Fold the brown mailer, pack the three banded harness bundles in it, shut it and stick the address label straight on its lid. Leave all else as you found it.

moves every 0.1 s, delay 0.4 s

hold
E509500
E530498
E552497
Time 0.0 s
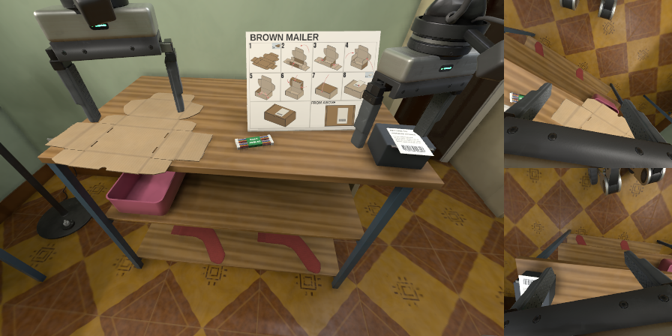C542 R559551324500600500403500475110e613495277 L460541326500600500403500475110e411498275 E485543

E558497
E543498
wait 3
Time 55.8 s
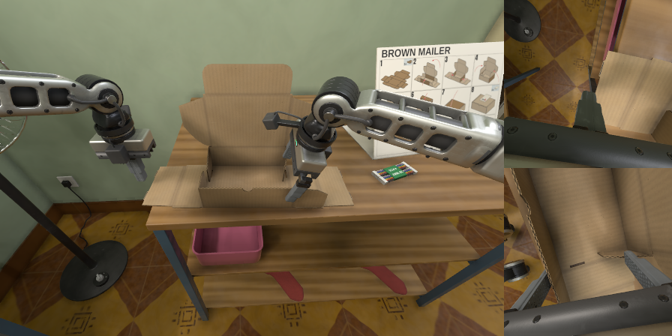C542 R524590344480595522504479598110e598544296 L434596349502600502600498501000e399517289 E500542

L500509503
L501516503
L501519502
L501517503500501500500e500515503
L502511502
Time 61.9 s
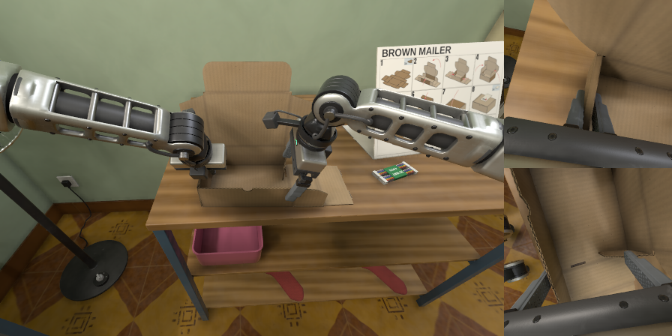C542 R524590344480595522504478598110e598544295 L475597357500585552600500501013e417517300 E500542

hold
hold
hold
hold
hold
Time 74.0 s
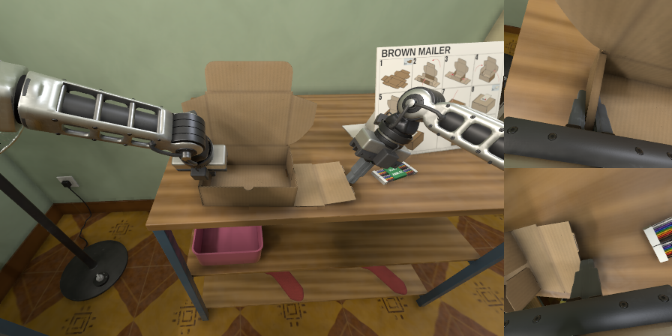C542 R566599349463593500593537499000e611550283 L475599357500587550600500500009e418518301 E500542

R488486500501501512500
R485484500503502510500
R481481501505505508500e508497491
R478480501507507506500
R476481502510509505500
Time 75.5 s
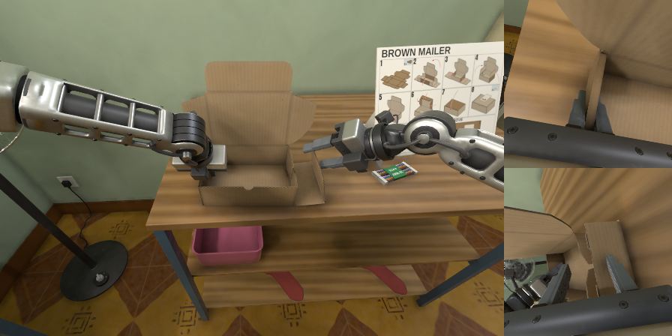C542 R537582351439562549571571499057e620552270 L475599357500587550600500500009e418518301 E500542

R491515506499501482494
R497515506498500481500
R501514506498499482493
R503512506498499482500
R503512505498500482491e481491517
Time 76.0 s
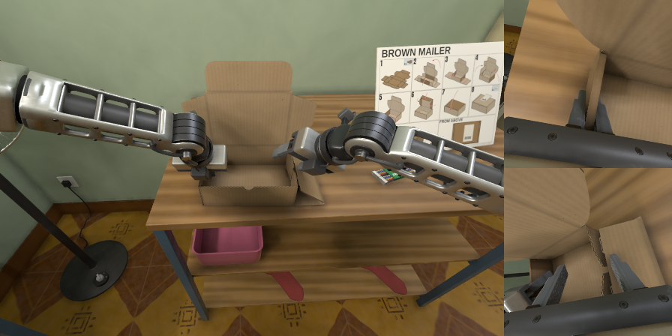C542 R525586353458570558586551500068e608556283 L475599357499587550600500500009e418518301 E500542

R503512505498500483500
R503513504498500484491
R503514503498500489500
R502513502499500494493
R502509501
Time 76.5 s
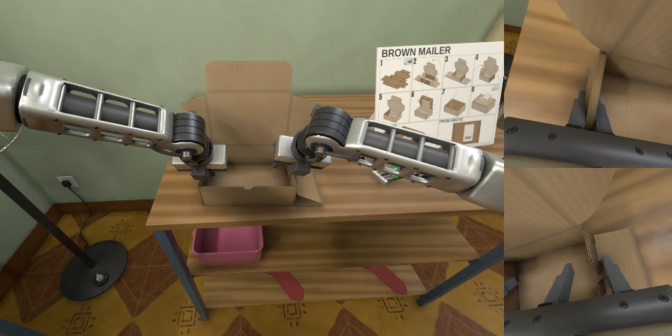C542 R525593356488583555599515499047e597553293 L475599357499587550600500500009e418518301 E500542

R502504500500500499492
R504503500
R503503500499500500476
R503502500
R503503501499500501500
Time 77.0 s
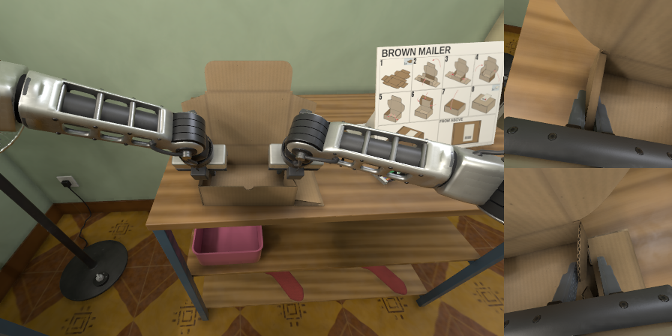C542 R526598357500585553600500499024e591552297 L475599357499587550600500500009e418518301 E500542

R502502501
hold
hold
R499501501
R499500501500499501510
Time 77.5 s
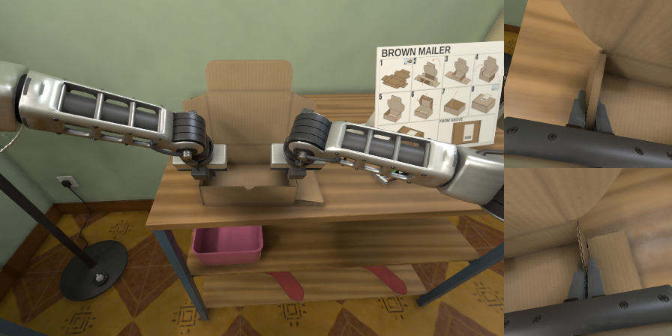C542 R527597357501585553600500498003e592552297 L475599357500587550600500500009e418518301 E500542

R499499500500499501506
R499495500500499501516
R502479501
R504463501499500499509
R504455498
R508458493498500500524 L498506503504500500500
R517467482495499500500
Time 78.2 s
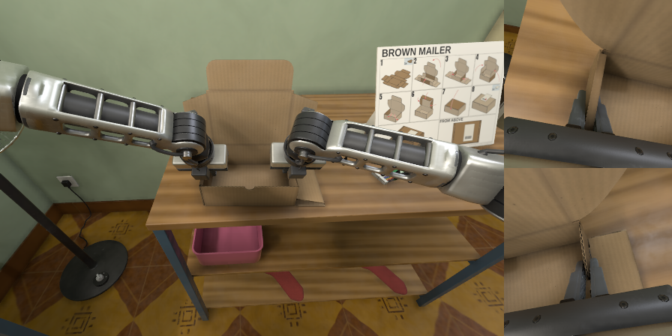C542 R527596357500585553600501499017e592551297 L476599357500587550600500500009e418518301 E500542

R524477474494499500500
R517489482496499500500
R505497495498500500500
hold
hold
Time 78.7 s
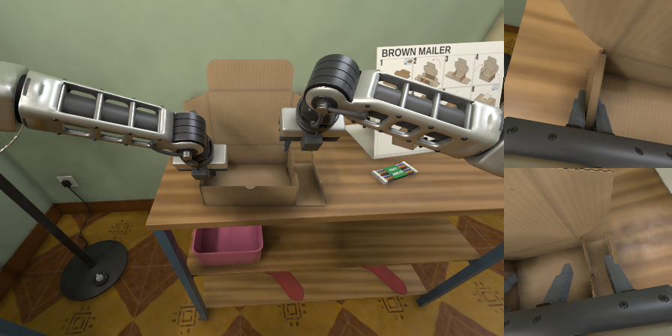C542 R531575352500586550600500500050e596542297 L476599357500587550600499500009e418518301 E500542

R513514505
R523526509
R518530508
R506528503
R501527501
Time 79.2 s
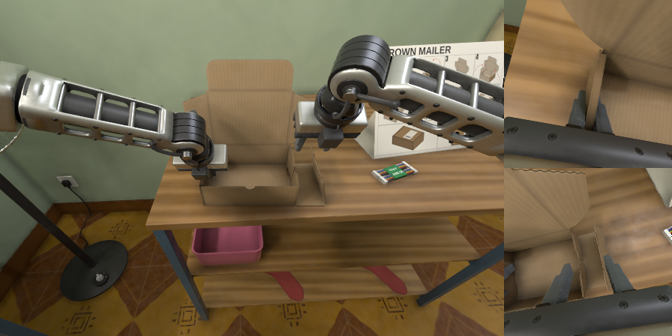C542 R536571348500588547600500500050e600540294 L476599357500587550600500500009e418518301 E500542

R500525501
R500516500
hold
R500501501
R500501501500500500475
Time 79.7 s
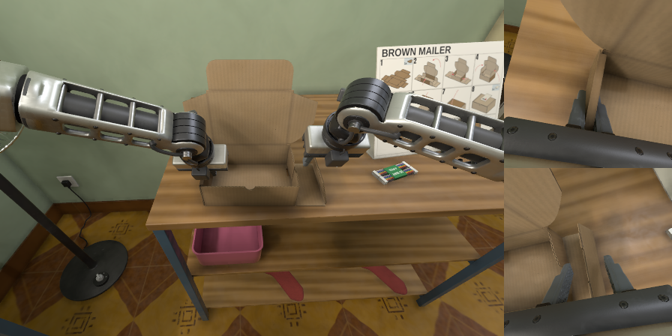C542 R543586350500588547600500500050e605547289 L476599357500587550600500500009e418518301 E500542

hold
hold
hold
R500500501500500500475
hold
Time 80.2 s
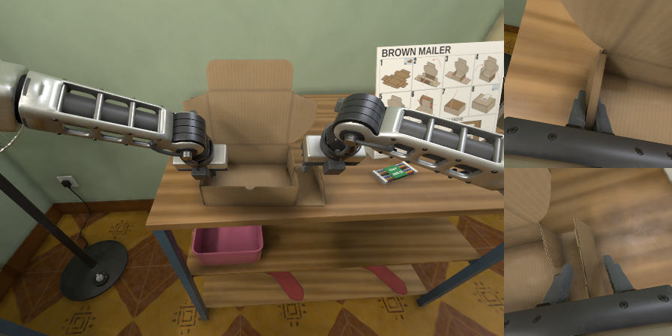C542 R543590350500588547600500500039e605548289 L476599357500587550600500500009e418518301 E500542

R497501500
hold
R494501500
R495497500
R495491500e501493501
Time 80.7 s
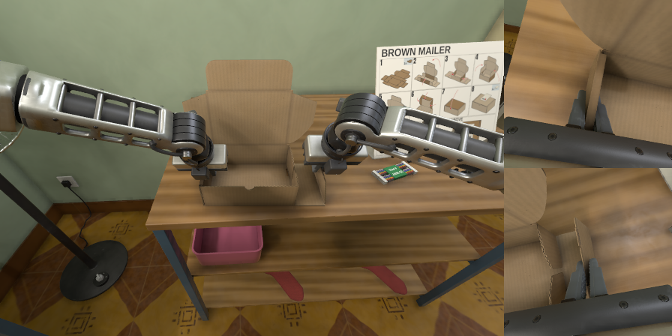C542 R544590350501588547600499499007e605548289 L475599357500587550600500500009e418518301 E500542

R492482500
R489476500
R485476499
R483479499
R481483500
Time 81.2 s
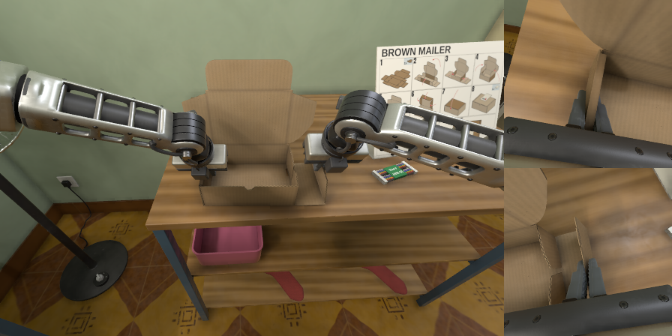C542 R544588350502588547600498499005e605547289 L475599357500587550600500500009e418518301 E500542

R480487500
R479491500
R481494500
R484497500
R487499500
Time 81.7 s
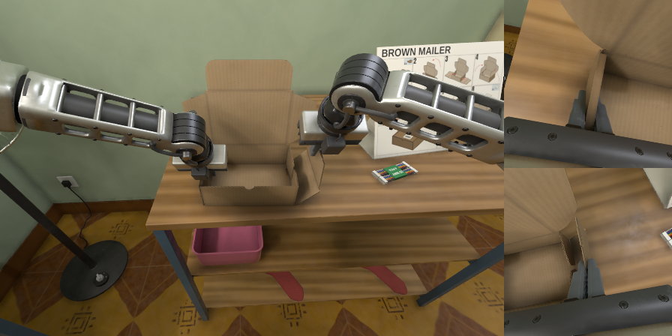C542 R539576350502588547600499499003e601542293 L475599357500587550600500500009e418518301 E500542

R491501500
R495501500500499501515
R498502500
hold
hold
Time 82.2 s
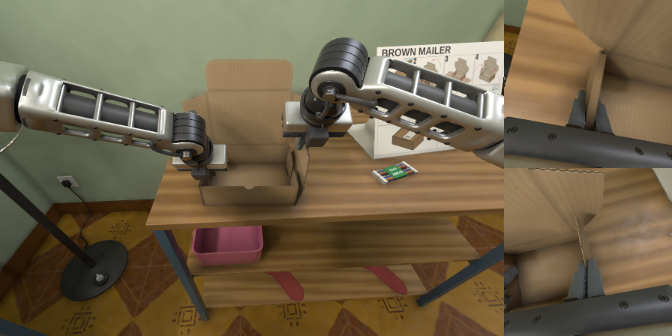C542 R531573350501588547600499499002e595540298 L475599357500587550600500500009e418518301 E500542

R501497501500500500540
R507480501500500500540
R512464501500500500523
R509473501
hold
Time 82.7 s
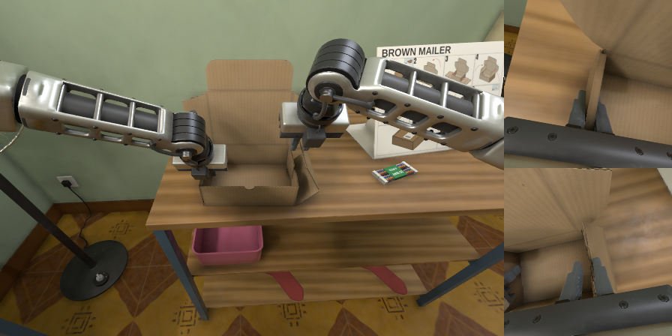C542 R530573350500588547600500500017e595541298 L475599357500587550600500500009e418518301 E500542

hold
hold
hold
hold
R517508501496499511500
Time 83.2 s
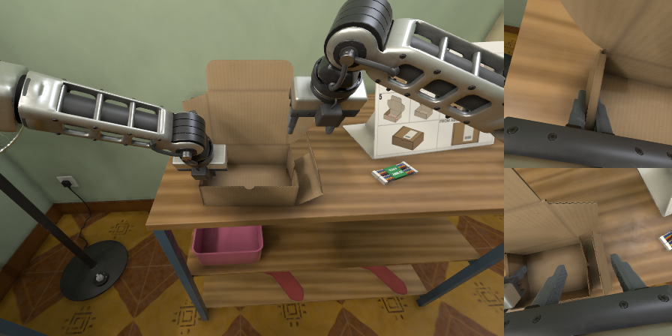C542 R533562350500588547600500500070e596536297 L475599357500587550600500500009e418518301 E500542

R535516501493499522500
R543519501493499525500
R539518501493498525491
R529520501494498527500
R518523501495498528495
R503527501497498529500
